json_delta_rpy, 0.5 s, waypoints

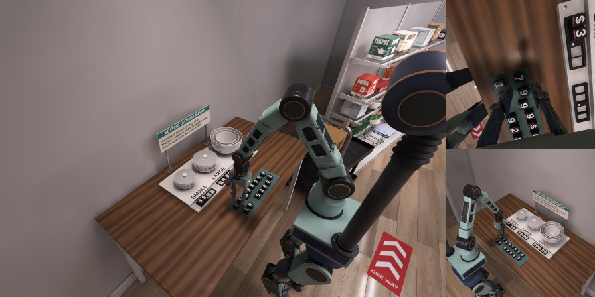R 394 82 72, 0 0 -100, 100 1 0, 41. Base. Camera 50 694 944, 46 -63 -62, -81 -59 1

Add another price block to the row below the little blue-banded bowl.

{"arm": {"position": {"x": -58.7, "y": -29.7, "z": -2.1}, "rotation": {"roll": -0.1, "pitch": 0.5, "yaw": 0.0}}}
